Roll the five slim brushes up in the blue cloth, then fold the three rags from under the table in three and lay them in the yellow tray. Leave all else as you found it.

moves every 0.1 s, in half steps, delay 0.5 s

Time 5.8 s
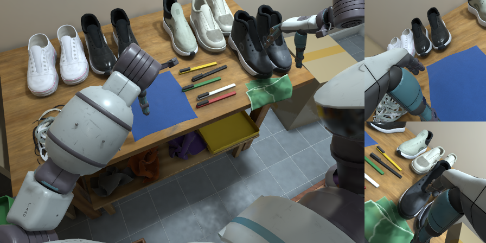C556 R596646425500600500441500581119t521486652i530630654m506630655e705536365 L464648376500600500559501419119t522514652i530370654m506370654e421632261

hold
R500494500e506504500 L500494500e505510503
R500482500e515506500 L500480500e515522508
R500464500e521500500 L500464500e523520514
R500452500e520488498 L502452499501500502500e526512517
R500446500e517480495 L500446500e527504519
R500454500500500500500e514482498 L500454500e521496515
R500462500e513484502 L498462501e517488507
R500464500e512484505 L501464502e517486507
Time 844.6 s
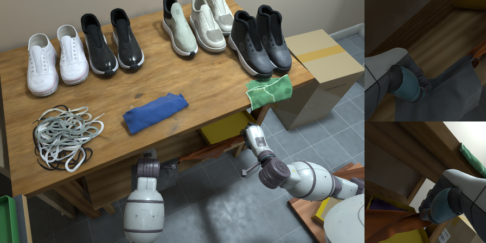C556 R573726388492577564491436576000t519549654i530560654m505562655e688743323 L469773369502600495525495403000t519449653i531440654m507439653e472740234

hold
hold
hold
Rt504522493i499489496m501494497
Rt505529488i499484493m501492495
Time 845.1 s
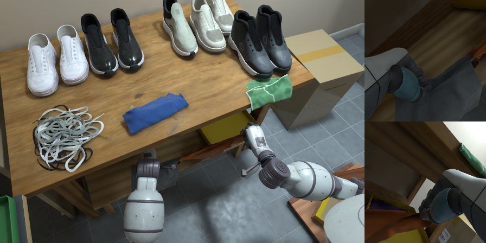C556 R573726388492577564491436576000t519549654i530560654m505562655e688743323 L469773369502600495525495403000t519449653i531440654m507439653e472740234

R506498505502502499500t505530488m501491495
R511498507504502499500i499483492
R515498508504502501500
R517498507506502500500
R517496507506504500500
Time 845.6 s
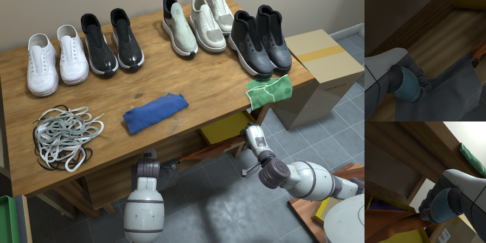C556 R573726388492577564491436576000t519549654i529560654m506562655e688743323 L469773369502600495525495403000t519449653i531440654m507439653e472740234

R516496510506504498500
R518496511506504498500
R517496509506504500500
R512496507
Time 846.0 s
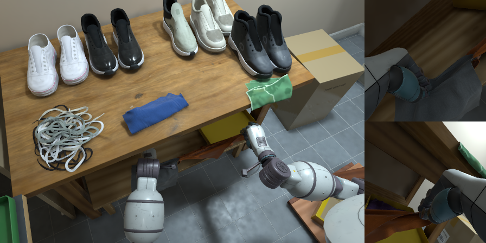C556 R574726389492575565492434575000t521550654i532561654m506561654e689743323 L469773369502600495525495403000t519449653i531440654m507439653e472740234

hold
R507496504
hold
hold
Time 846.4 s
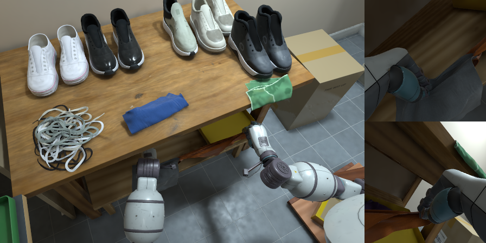C556 R577725390493573568494431572000t522550654i533561654m506561654e692742321 L469773369502600495525495403000t519449653i531440654m507439653e472740234

hold
hold
hold
hold
hold
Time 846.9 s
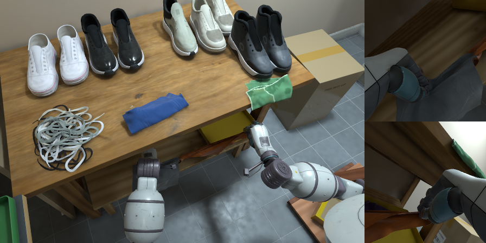C556 R578725391493572569495430572000t522550654i533561654m506561654e692742321 L470773370502600495525495403000t519449653i531440654m507439653e472740234

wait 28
L493512498
L493514498
L493516496
hold
hold
Rt504537483i495478489m501489494
Rt505539481i495476488
R510496505m502489494
R515496508
R517496509t506539481e519486509
R518496511m499489493
R520494511
R520494511i498475488
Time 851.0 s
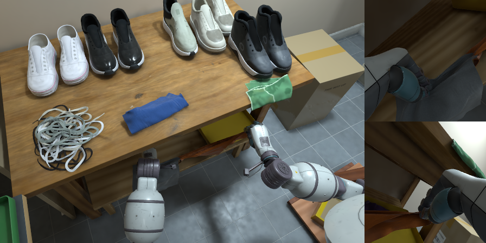C556 R578725390493572569495430572000t520551654i531561654m505560654e692742321 L470773370502600496525495403000t519449653i531440654m507439653e472740234

R520494511
R517496507
R510498505 L493516496
hold
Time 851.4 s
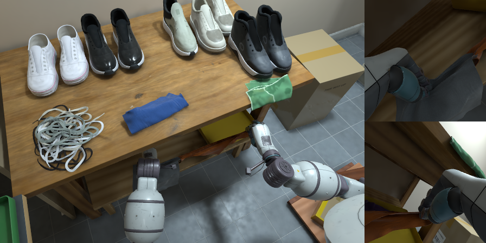C556 R580725392493572569495431572000t521550654i530561654m509561654e695740322 L470773370503600496525495403000t519449653i531440654m507439653e472740234

hold
hold
hold
hold
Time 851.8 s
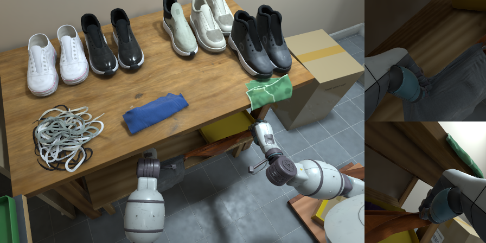C556 R583725393493572569495430572000t521550654i530561654m508560654e698739322 L470773370502600496525495403000t519449653i531440654m507439653e472740234

hold
hold
hold
hold
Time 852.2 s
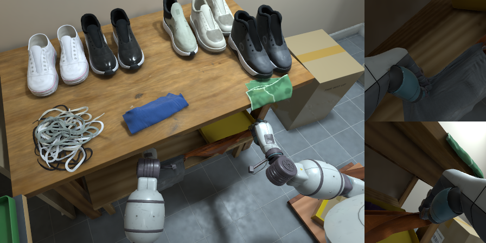C556 R583725393493572569495430572000t520550654i530561654m508560654e698739322 L470773370502600496525495403000t519449653i531440654m507439653e472740234

hold
hold
hold
hold
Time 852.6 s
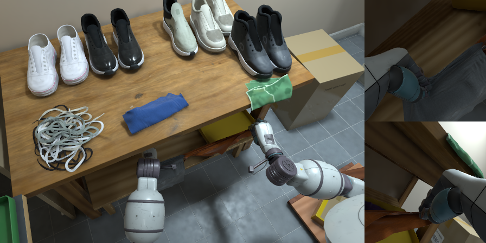C556 R583725393493572569495430572000t521550654i530561654m508560654e698739322 L470773370502600496525495403000t519449653i531440654m507439653e472740234

hold
hold
hold
hold
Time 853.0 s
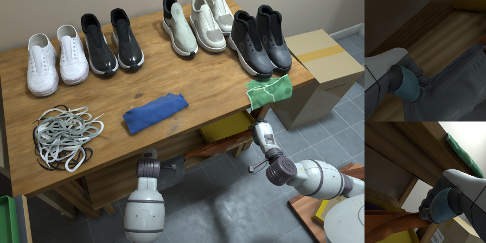C556 R583725393493572569495430572000t521549654i530561654m508560654e698739322 L470773370502600496525495403000t519449653i531440654m507439653e472740234

hold
hold
hold
hold
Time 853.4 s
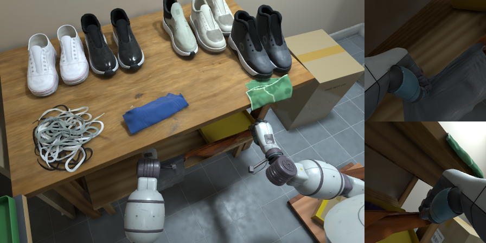C556 R583725393493572569495430572000t521549654i530561654m508561654e698739322 L470773370502600496525495403000t519449653i531440654m507439653e472740234

hold
hold
hold
hold
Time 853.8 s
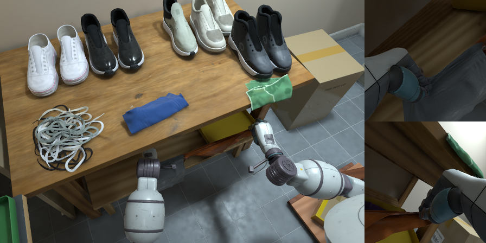C556 R583725393493572569495430572000t521549654i530561654m508561654e698739322 L470773370502600496525495403000t519449653i531440654m507439653e472740234

hold
hold
hold
hold
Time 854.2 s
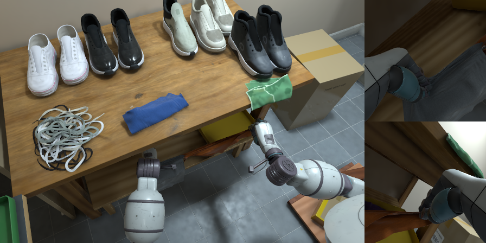C556 R583725393493572569495430572000t521549654i530561654m508561654e698739322 L470773370502600496525495403000t519449653i531440654m507439653e472740234

hold
hold
hold
hold
hold
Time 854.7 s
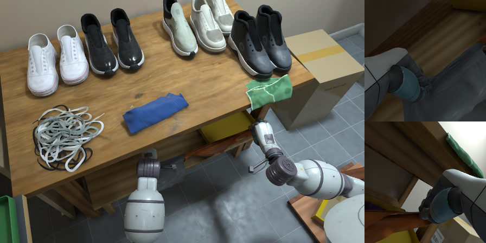C556 R583725393493572569495430572000t521549654i530561654m508561654e698739322 L470773370502600496525495403000t519449653i531440654m507439653e472740234

hold
hold
hold
hold
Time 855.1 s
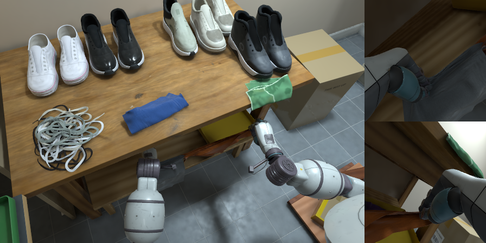C556 R583725393493572569495430572000t521549654i530561654m508561654e698739322 L470773370502600496525495403000t519449653i531440654m507439653e472740234

hold
hold
hold
hold
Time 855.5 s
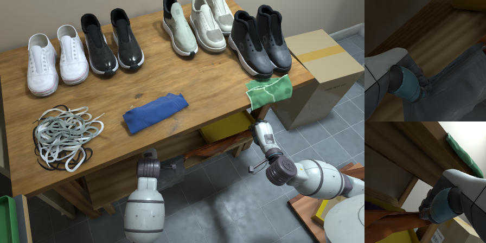C556 R583725393493572569495430572000t521549654i530561654m508561654e698739322 L470773370502600496525495403000t519449653i531440654m507439653e472740234

hold
hold
hold
hold
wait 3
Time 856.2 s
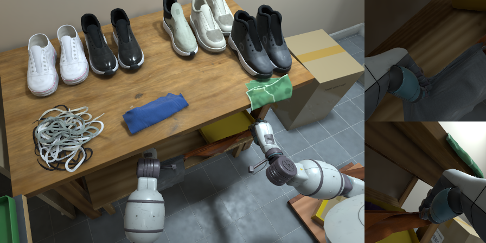C556 R583725393493572569495430572000t521549654i529561654m508561654e698739322 L470773370502600496525495403000t519449653i531440654m507439653e472740234

hold
hold
hold
hold
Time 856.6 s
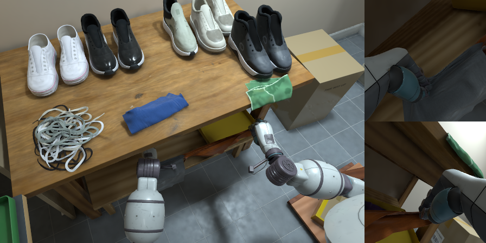C556 R583725393493572569495430572000t521549654i529561654m508561654e698739322 L470773370502600496525495403000t519449653i531440654m507439653e472740234

hold
Re493520475
Re481540451
Re475548438
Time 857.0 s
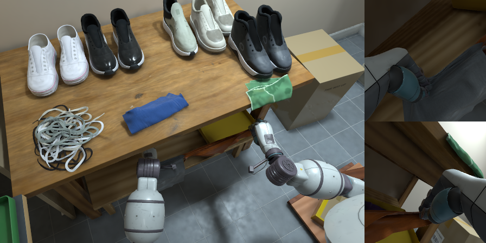C556 R583725393493572569495430572000t521549654i529561654m508561654e698739322 L470773370502600496525495403000t519449653i531440654m507439653e472740234

Re471546438
Re468546436
Re464544436
Re461542432
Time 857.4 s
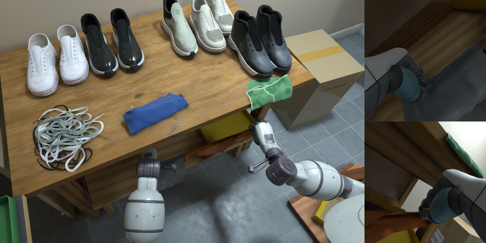C556 R583725393493572569495431572000t521549654i529561654m508561654e696743317 L470773370502600496525495403000t519448653i531440654m507439653e472740234

R505498503e467532447
Re483516472
hold
hold
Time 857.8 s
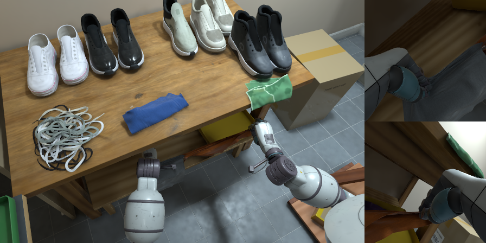C556 R583725393493572569495431572000t521549654i529561654m508561654e690751307 L470773370502600496525495403000t519449653i531440654m507439653e472740234

hold
hold
hold
hold
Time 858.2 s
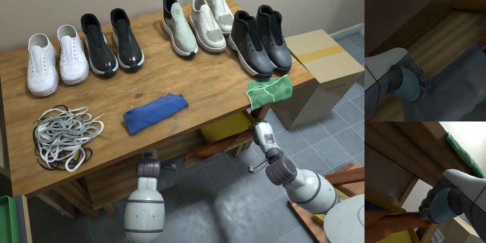C556 R583725393493572569495431572000t521549654i529561654m508561655e684757297 L470773370502600496525495403000t519449653i531440654m507439653e472740234

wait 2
R510498505
R515498508
R517496509
R520496511
R520496511
R520496511
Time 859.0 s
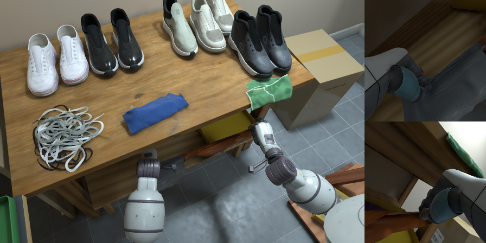C556 R583725393493572569495430572000t521549654i529561654m508561655e684757297 L470773370502600496525495403000t519448653i531440654m507439653e472740234

R522496510
R522494510
hold
R512492507501502498500
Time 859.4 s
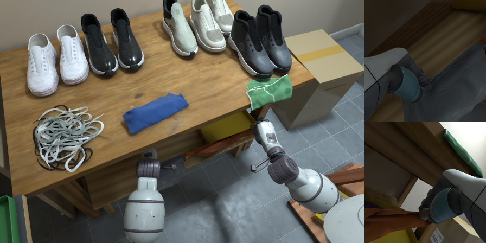C556 R585725395493572569495430572000t521549654i529561654m508561655e686756297 L470773370502600496525495403000t519448653i531440654m507439653e472740234

hold
hold
hold
hold
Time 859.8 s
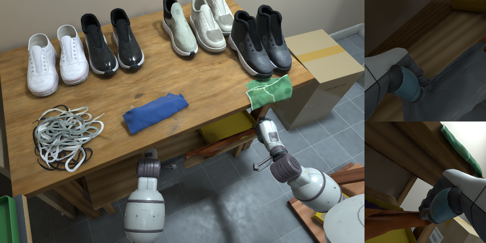C556 R588725396493572569495431572000t521549654i530561654m508561655e689755296 L470773370503600496525495403000t519448653i531440654m507439653e472740234

hold
hold
hold
hold
hold
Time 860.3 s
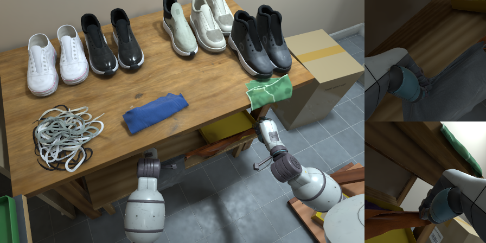C556 R588725396493572569494431572000t521549654i530561654m508561655e689755296 L470773370503600496525495403000t519448653i531440654m507439653e472740234

L486518494
L486520494
hold
L483522493
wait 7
R515494508t505542480i498474487
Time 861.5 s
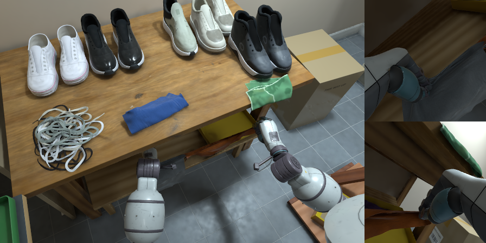C556 R588725396493572569494431572000t522549654i530561654m508561655e689755296 L470773370503600496525495403000t519448653i531440654m507439653e472740234

R522494510t505543479m499488493
R525494513i498473487e525486507
R527492513
R529492514
R529492514
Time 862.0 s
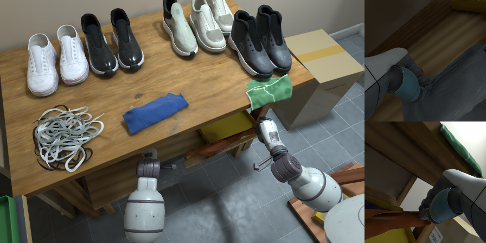C556 R588725396493572569494431572000t522549654i530561654m508561654e689755296 L470773370503600496525495403000t519448653i531440654m507439653e472740234

R530492516t503544478 L483522493
R531490514
R526490511
hold
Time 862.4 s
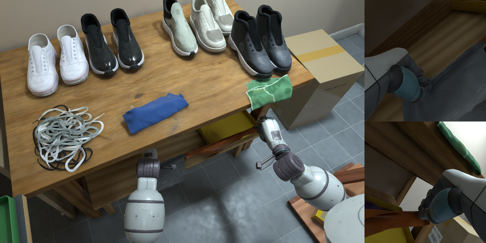C556 R591726397492572569494431572000t524548655i531562655m511560654e693753297 L470773370503600496525496403000t519448653i531440654m507439653e472740234

hold
hold
hold
hold
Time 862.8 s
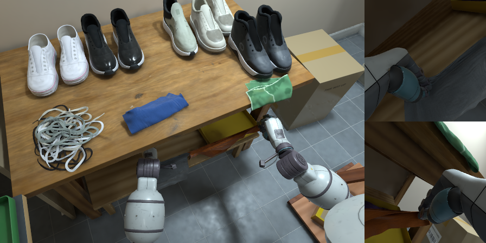C556 R594725399493572569494431572000t524548655i530562655m511560654e696752296 L470773370503600496525496403000t519448653i531440654m507439653e472740234

hold
hold
hold
hold
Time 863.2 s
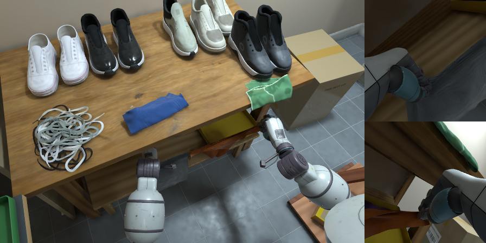C556 R594725399493572569494431572000t524548655i530562655m511560654e696752296 L470773370503600496525496403000t519448653i531440654m507439653e472740234

hold
hold
hold
hold
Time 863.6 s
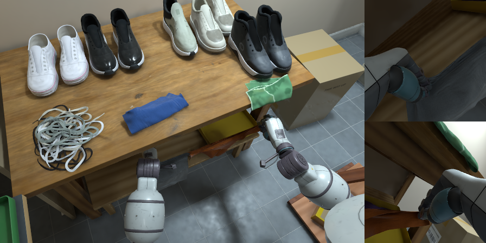C556 R594725399493572569494431572000t524548655i530562655m511560654e696752296 L470773370503600496525496403000t519448653i531440654m507439653e472740234

hold
hold
hold
hold
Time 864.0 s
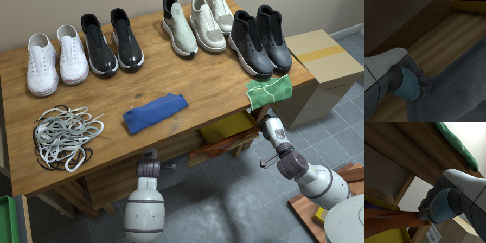C556 R594725399493572569494431572000t524548655i530562655m511560654e696752296 L470773370503600496525496403000t519448653i531440654m507439653e472740234

hold
hold
hold
hold
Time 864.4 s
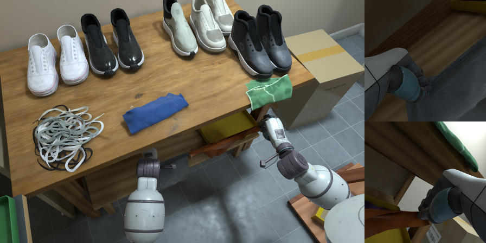C556 R594725399493572569494431572000t524548655i530562655m511560654e696752296 L470773370503600496525496403000t519448653i531440654m507439653e472740234

hold
hold
hold
hold
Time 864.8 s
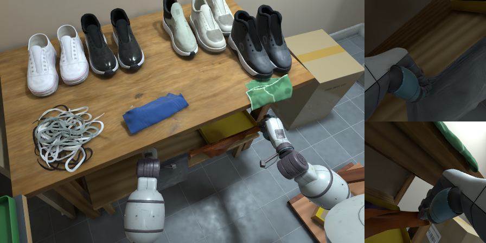C556 R594725399493572569494431572000t524548655i530562655m511560654e696752296 L470773370503600496525496403000t519448653i531440654m507439653e472740234

hold
R504494505501500498500t503542480i498475487m496490493 Lt504480492i498513494
R496494501t501536484i498478490m496492495 Lt504481493i498512495m500504498
R491496498503498497500t501532486i498480491 Lt504482493
R489498497504498499500t501529488i499482492m500494496 L489520493i496511495
R484498496504496499500t501528489i499484493m500495497e498500507 Lt503483494
R480498496504496499500t501527490e496500507 L490518495
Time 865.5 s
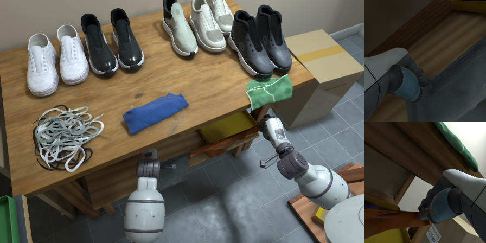C556 R594725399493572569494431572000t524548655i530562655m511560654e696752296 L470773370503600496525496403000t519448653i531440654m507439653e472740234

R479500494502496499500t501525491i501485494m501496498e493500506 L490516495
R479502492502496499500 L493514496
R477502492502494499500t501519493i496487495 L495512497t505483494i499511496
R472506492502494499500t502518493m500498499 L499510498
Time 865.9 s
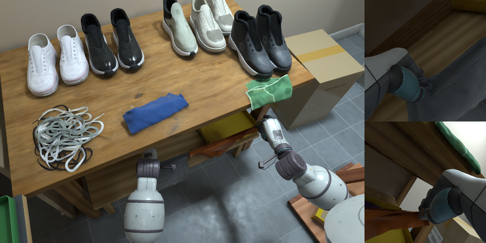C556 R591726398491572569493430571000t523548655i529562655m506559653e694753296 L470773370503600496525495403000t520448653i532440654m506439653e472740234

R471506492502494499500t502517493 L500508500
R472504492500494500500t501499500i499498499m500506502 L502508499m500503499
R475504493500494500500i499501500 L502506501
R477504492t501499500 L504506501
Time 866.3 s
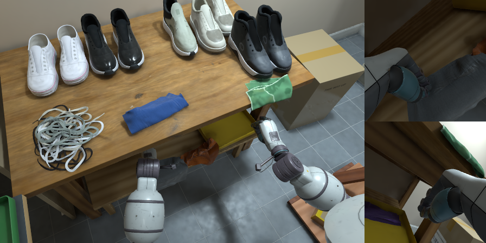C556 R587725396489570570490429570000t521553653i532562655m506558653e693753297 L469773369502600496525495403000t518449653i530440654m506439653e472740234

R479504494502496499500t501501500i500499499
R484504494m500501500e499500504 L504504501
R491502497501496502500
Rt502502499
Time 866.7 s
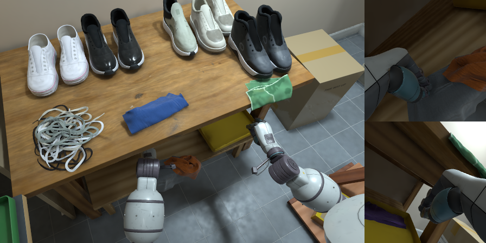C556 R581726395487570570487428569000t520553653i530563655m506559653e690755297 L469773369501600495525495403000t519449653i531440654m506439653e472740234

hold
R500502500t501501499
Rt501502499m500499500
Ri500498499
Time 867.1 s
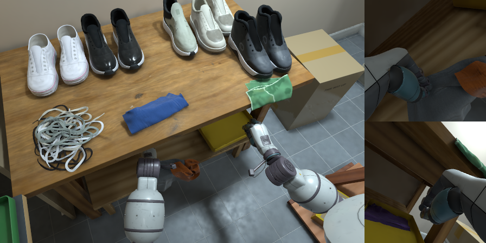C556 R576727393485569571485428567000t520552653i530565655m506564654e688755298 L469773369501600495525495403000t519448653i531440654m506439654e472740235

Rt501503499
R500502500
hold
hold
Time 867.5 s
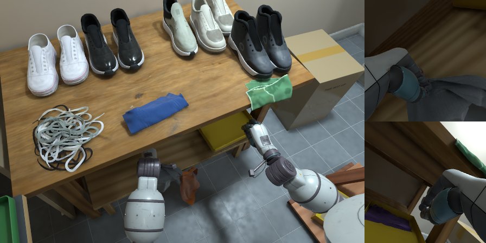C556 R576727393483569570485428567000t520552653i530565655m506564654e689755298 L469773370501600495525495403000t519448653i531440654m506439654e472740235

hold
hold
hold
hold
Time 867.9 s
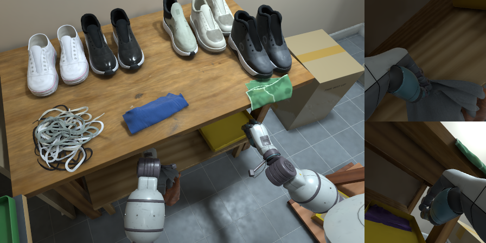C556 R576727393483569570485428567000t520552652i531565655m506563654e689755298 L469773370501600495525495403000t519448653i531440654m506439654e472740235

Rt501502499
hold
hold
hold
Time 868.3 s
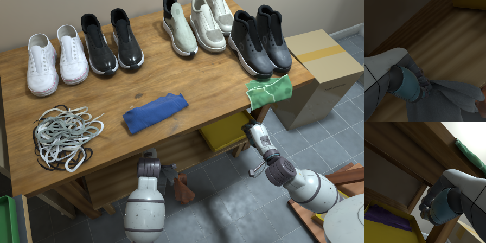C556 R576727393483569570485428567000t520552652i531565655m506563654e689755298 L469773370501600495525495403000t519448653i531440654m506439654e472740235

hold
hold
hold
hold
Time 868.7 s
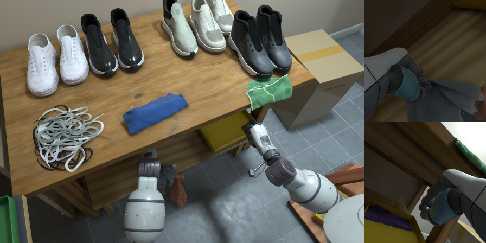C556 R576727393483569570485428567000t520552652i531565655m506563654e689755298 L469773370501600495525495403000t519448653i531440654m506439654e472740235

Ri500499500
hold
hold
hold
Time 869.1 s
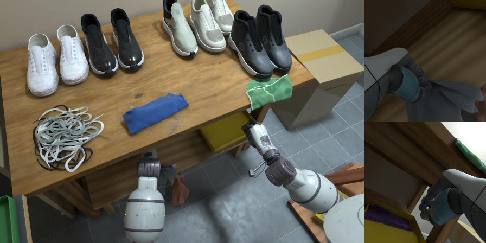C556 R576727393483569570485428567000t520551652i531565655m506563654e689755298 L469773370501600495525495403000t519448653i531440654m506439654e472740235

hold
hold
hold
hold
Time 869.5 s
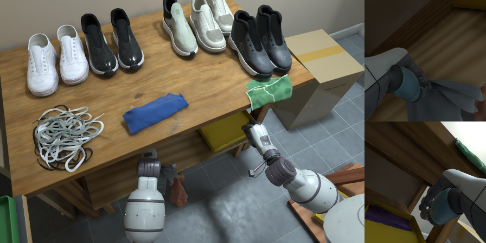C556 R576727393483569570485428567000t520552652i531565655m506563654e689755298 L469773370501600495525495403000t519448653i531440654m506439654e472740235

hold
hold
hold
hold
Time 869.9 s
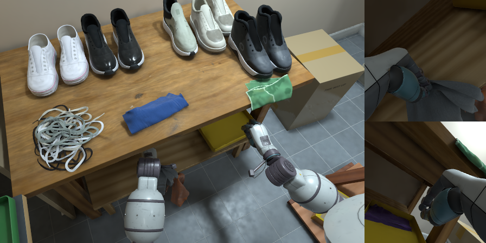C556 R576727393483569570485428567000t520552652i531565655m506563654e689755298 L469773370501600495525495403000t519448653i531440654m506439654e472740235

hold
hold
hold
hold
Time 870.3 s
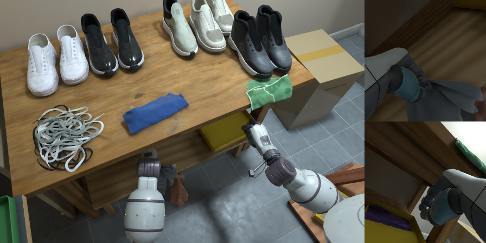C556 R576727393483569570485428567000t520552652i531565655m506563654e689755298 L469773370501600495525495403000t519448653i531440654m506439654e472740235

hold
hold
hold
hold
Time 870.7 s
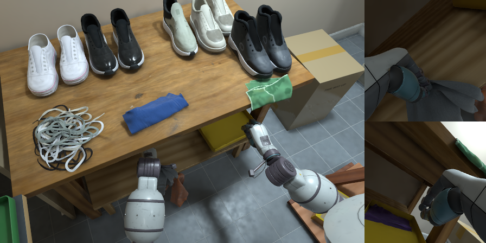C556 R576727393483569570485428567000t520552652i531565655m506563654e689755298 L469773370501600495525495403000t519448653i531440654m506439654e472740235

hold
hold
hold
hold
